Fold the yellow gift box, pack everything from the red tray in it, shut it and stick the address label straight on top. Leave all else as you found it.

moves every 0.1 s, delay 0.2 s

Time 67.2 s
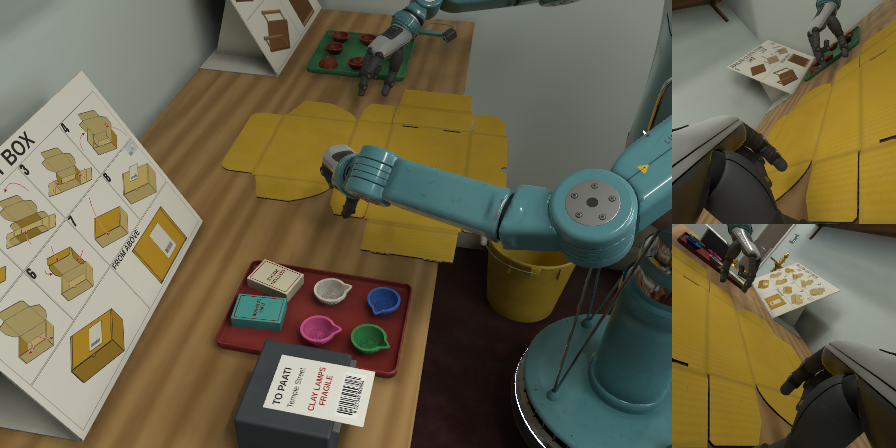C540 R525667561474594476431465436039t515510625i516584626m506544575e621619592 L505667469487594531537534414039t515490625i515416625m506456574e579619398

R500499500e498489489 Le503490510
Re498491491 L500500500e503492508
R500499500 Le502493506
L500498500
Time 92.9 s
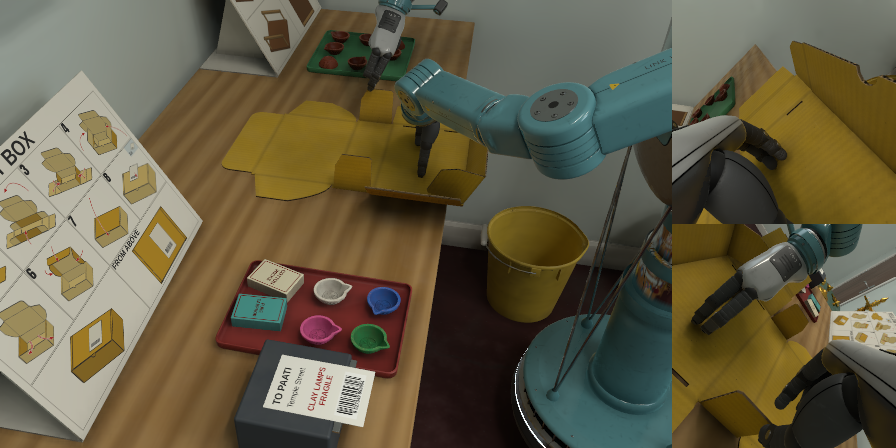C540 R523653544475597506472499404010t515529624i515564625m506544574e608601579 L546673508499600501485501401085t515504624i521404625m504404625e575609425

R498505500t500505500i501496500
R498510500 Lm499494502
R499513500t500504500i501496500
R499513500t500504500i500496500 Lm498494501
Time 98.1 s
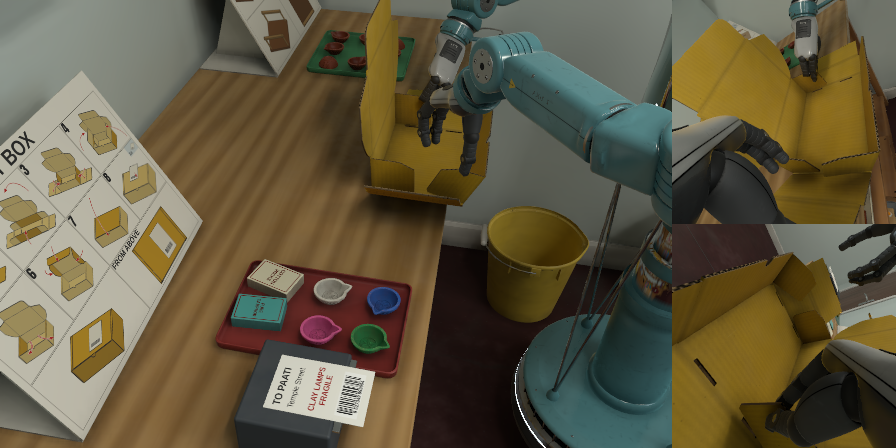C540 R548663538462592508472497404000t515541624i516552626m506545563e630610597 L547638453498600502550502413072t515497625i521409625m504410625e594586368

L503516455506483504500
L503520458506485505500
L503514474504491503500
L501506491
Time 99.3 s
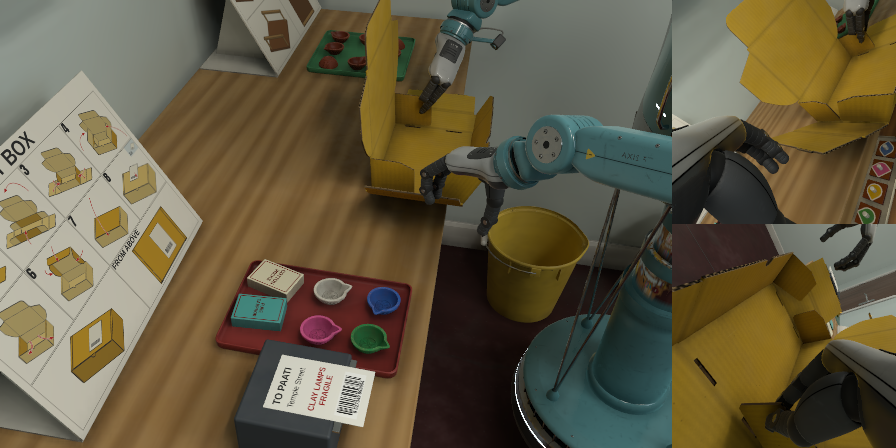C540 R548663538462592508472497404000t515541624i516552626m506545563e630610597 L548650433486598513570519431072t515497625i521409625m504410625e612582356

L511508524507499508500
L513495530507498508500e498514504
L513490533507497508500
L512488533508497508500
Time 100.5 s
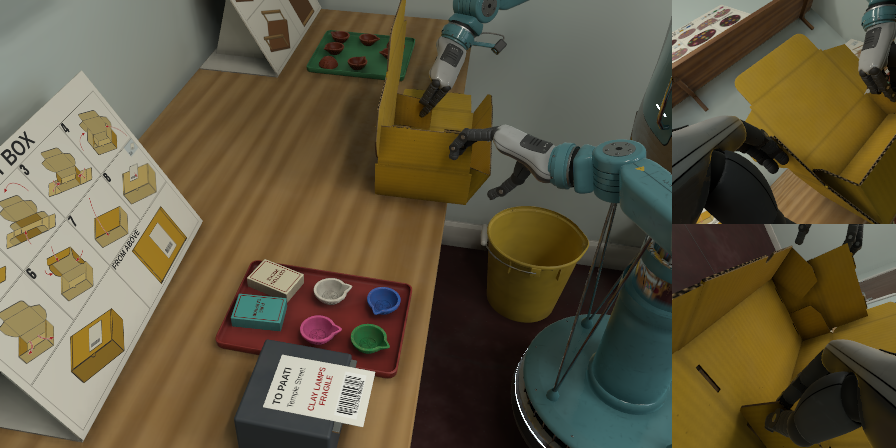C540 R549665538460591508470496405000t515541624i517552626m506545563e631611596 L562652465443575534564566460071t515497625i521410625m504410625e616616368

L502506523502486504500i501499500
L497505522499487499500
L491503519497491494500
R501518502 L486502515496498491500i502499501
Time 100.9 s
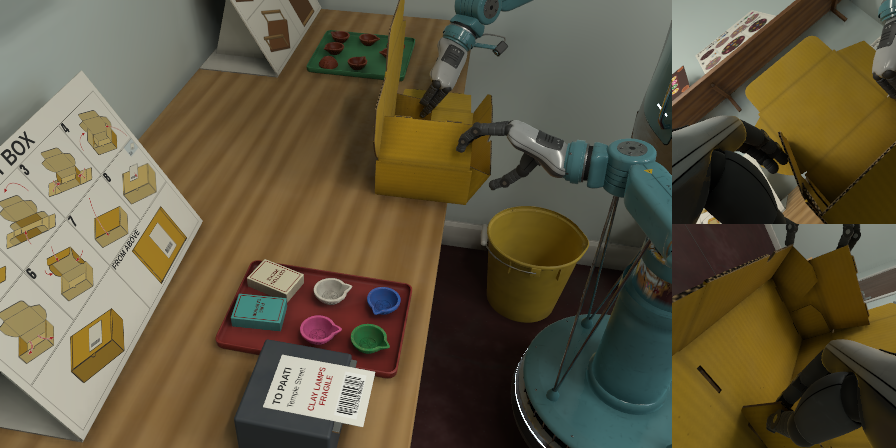C540 R549665538460591509470496405000t513542624i516552626m506545563e631612596 L564653474432569525565572477072t515497625i520410625m504410625e621632383

L482501511495503489500
R501518502501500497500 L480500509495505488500
L482501509495507488500i501500500
L484503509494508487500t501494500i500502500m500502500
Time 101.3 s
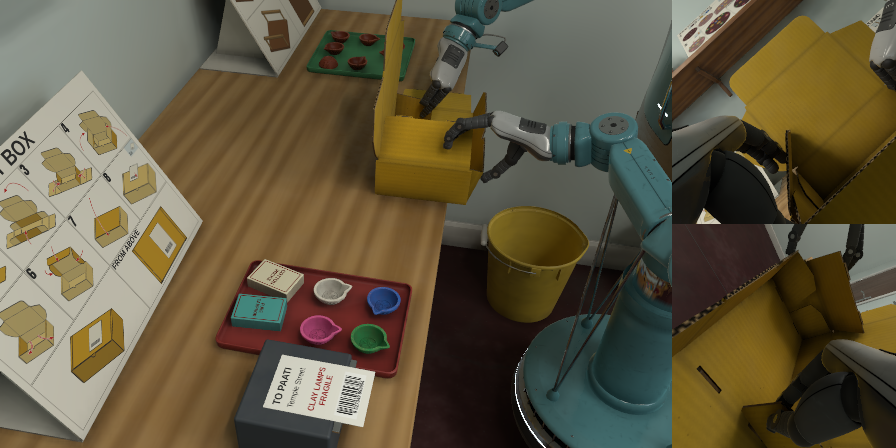C540 R549665537460591509470496405000t513542624i516552626m506545563e631612596 L558654478442579520574561474074t514498624i521408626m504410625e615634389

L487506508493509486500t501492500i500504500
L489507507493510485500m500502500
L491509506492509483500t501493500i501505500m500503500e471483502
L491509505490507482500t501493500i501505500m500503500
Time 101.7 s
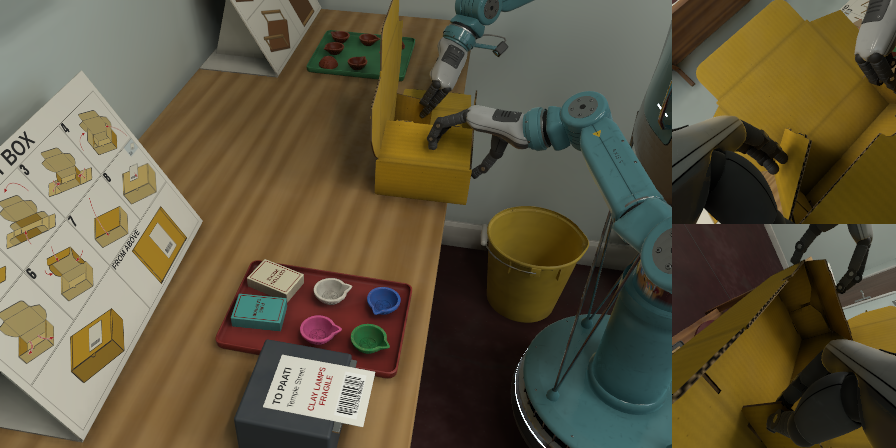C540 R549665537460591509470496405000t513542624i516552626m506545563e631612596 L555655481460590519581545461069t514495624i520409626m504412625e606630390

L492508504492504486500t501494500i501504500
L494507502495502492500t501496500i500501500
L496506501t501496501i500498500m500500501
L497506501499501498500t501497501
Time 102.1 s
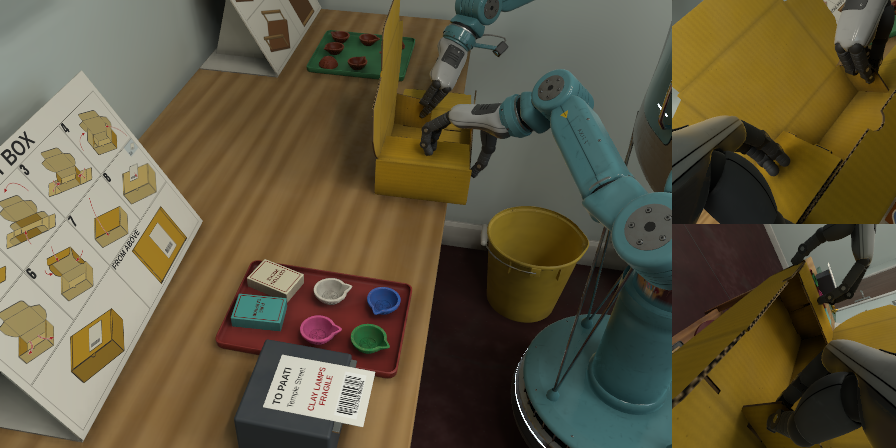C540 R549665537459591509470496405000t513542624i516552626m506545563e631612596 L554657482477597512584526453067t515496624i521414625m504414624e598625392

Li500498500m500499501
L497505500499500496500t501497500
L496502501494500488500i500499500
L496499503489499480500
L496497504487500476500
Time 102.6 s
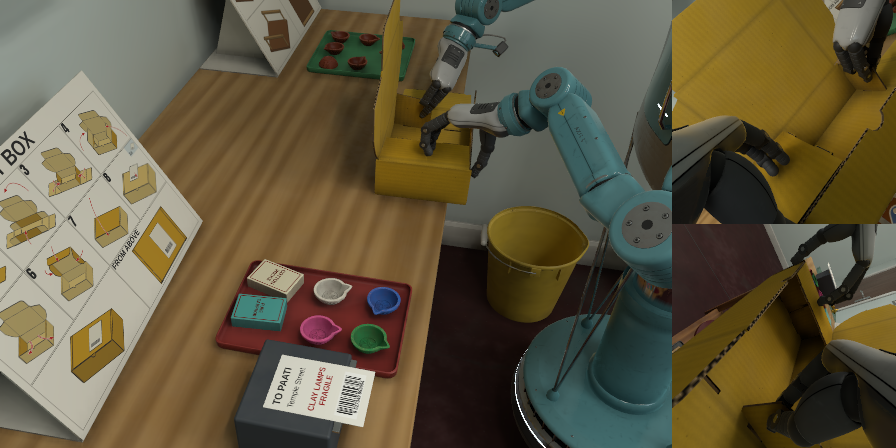C540 R549665537459591509470496405000t513542624i516552626m506545563e631612596 L554657482479597511585523453069t515496624i521411626m503414624e596625394

L498497503487503477500
L496499500489511483500
L494502498493519489500t499502500i500499500m501497501
L492504496496525494500m501496502
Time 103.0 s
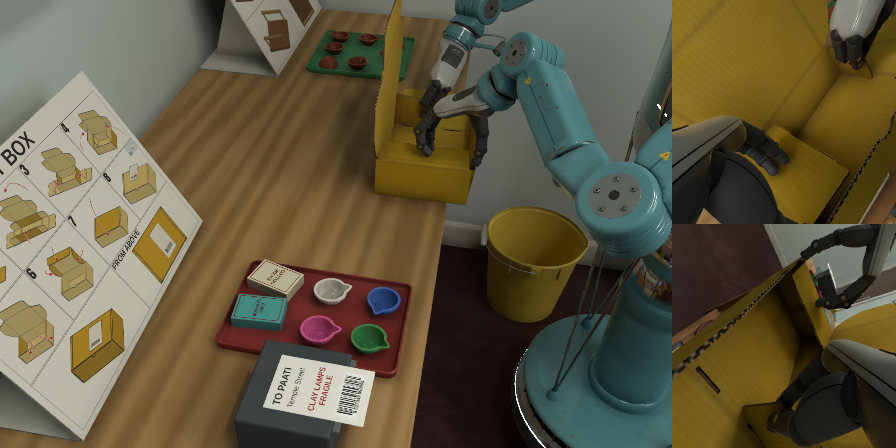C540 R549665537460591509470496405000t513542624i516552626m506545563e631612596 L554654482507600494586491450067t516494624i521411626m503413624e586620403

L491504496498527496500m502494502
L489505495498528497500m502492502
L488505495498528497500t500501500m501490502
L488505495499528498500m500489502
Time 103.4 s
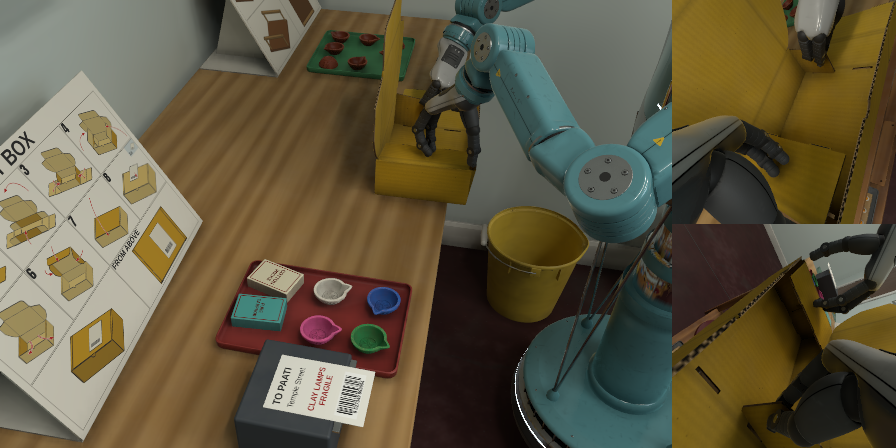C540 R549665537459591509470496405000t513542624i516552626m506545563e631612596 L552654481510598486564482425068t515496624i521410626m504415624e583615401

L488505495500528499500
L488508496503528499500m499493501
L488509498505527500500
L489510499506526501500
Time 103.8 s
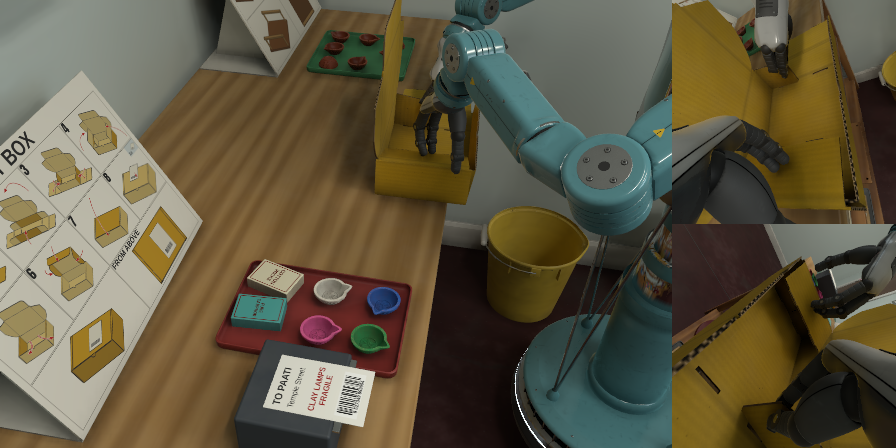C540 R549665537460591508470495405000t513542624i516552626m506545563e631612596 L548655479505598482529482406073t515496624i521410626m505407626e581612401

L490510499507525503500m499500500
L493512498507520508500m499502500
L496514497507514515500m500503500
L498516496507510520500m500504500
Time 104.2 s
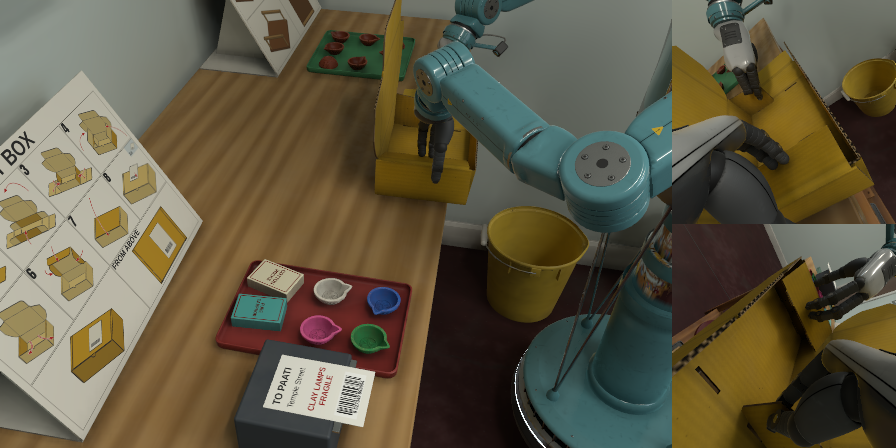C540 R549665537460591508470495405000t513542624i516552626m506545563e631612596 L545659479496600491494491401074t515497624i521410626m504404626e582613401

L500517496507508522500m500504499
L501517496508507522500
L501516496507507521500e519506478
L499511497505504514500
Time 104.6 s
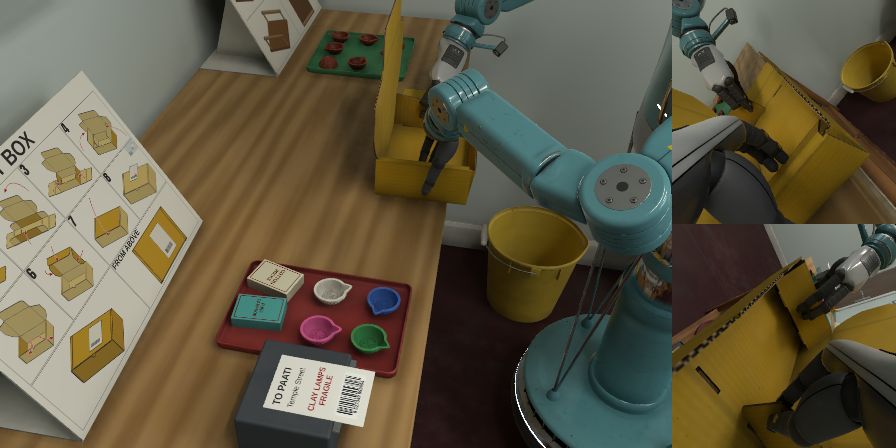C540 R549665537460591508470495405000t513542624i516552626m506545563e631612596 L544664479469595504482498402073t515497624i521409625m504409625e589617392

L497505498502502506500
L497502499
hold
Li501502500
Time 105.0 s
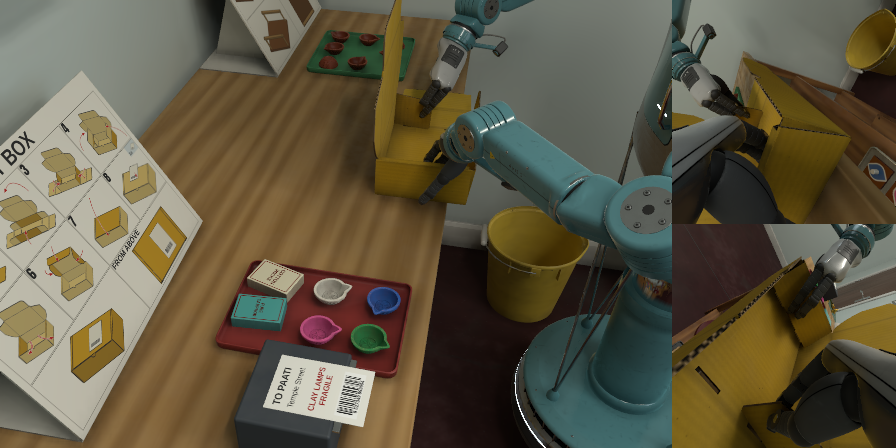C540 R549665537460591508470495405000t513542624i516552626m506545563e631612596 L544667479454588512476501403073t515497624i521409625m504410625e593618389

Lt502485500i500499500m500515500
Lt503473501m500511503
Lt503475501i500514500m499512502
Lt502480499i500517500m499512501
Lt501490499m499514500
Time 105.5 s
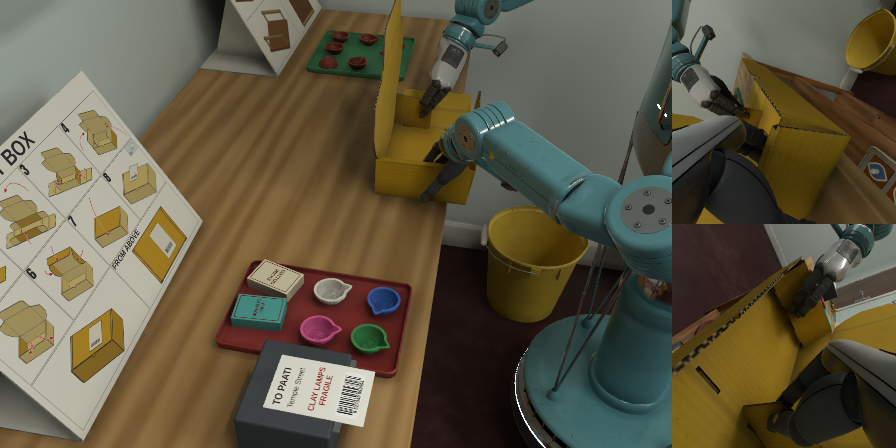C540 R549665537460591508470495405000t513542624i516552626m506545563e631612596 L544667479454588512476501403052t517480625i521408625m504417627e593618389

Li500509500m500515499
Li500507499m501516496
Li500508499m501516495
Li500507499
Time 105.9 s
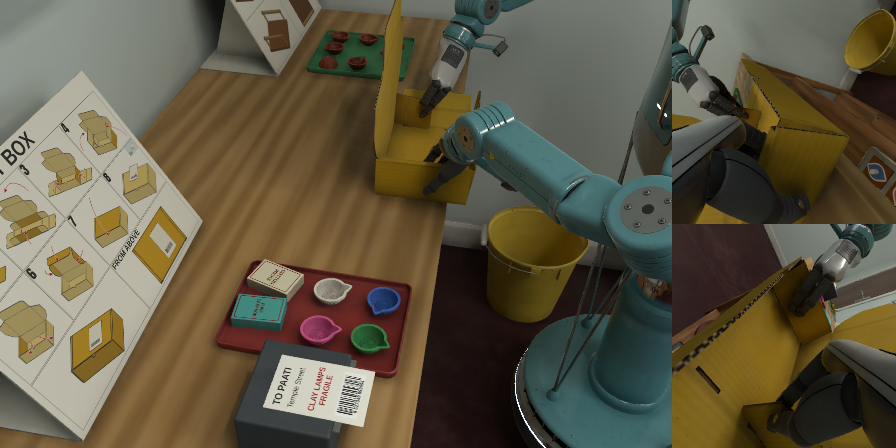C540 R549665537460591508470495405000t513542624i516552626m506545563e631612596 L545668479454588512476500403025t518466625i521423626m502428628e593618389

Lt500499500
Lt499498500
Lt499497499i500505499
Lt498495499i500507499
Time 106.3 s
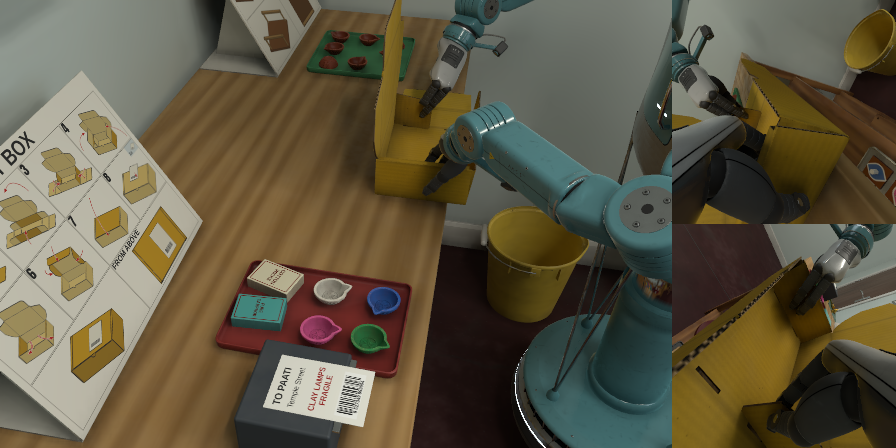C540 R549665537460591508470495405000t513542624i516552626m506545563e631612596 L545668479454588511476500403018t519466625i521430625m503434627e593618389

Lt498495498i500508498
Lt498494497i500508497
Lt498495497
Lt497495497i500506498
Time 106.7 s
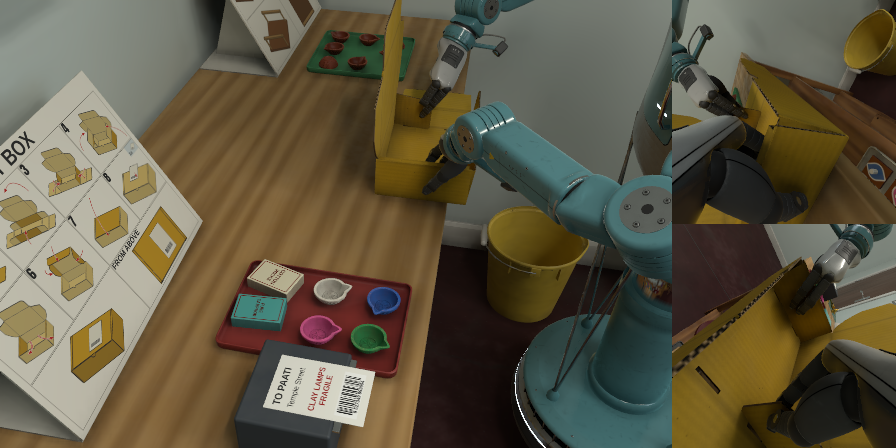C540 R549665537460591508470495405000t513542624i516552626m506545563e631612596 L544668479454588511476500403013t517464624i521434624m503436626e593618389

Lt497495498
Rt506532483i507466480 Lt497498500i500496502m501501500
R502516503t502515494i503484493 L496499499t500497500i500498502m501503499
R502512503t500499500i500501500 L496501500500501500500t501490497i500504500m501506498
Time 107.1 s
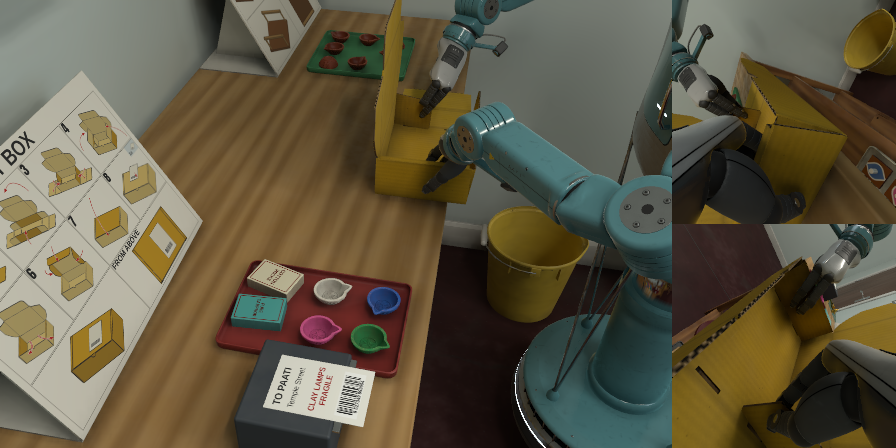C540 R548665537460591508470495405000t513542624i516552626m506545563e631612596 L544668478454588511476500403012t516463623i521436623m503437626e593618389

R501509503 Lt502486494i499510497m501509496
R500503501t502498500i500501499 Lt502487495
R499497500t501498500i500501500 Lt502486495i500509498m500509497
Rt501497500i500503500 Li500508498m500509497
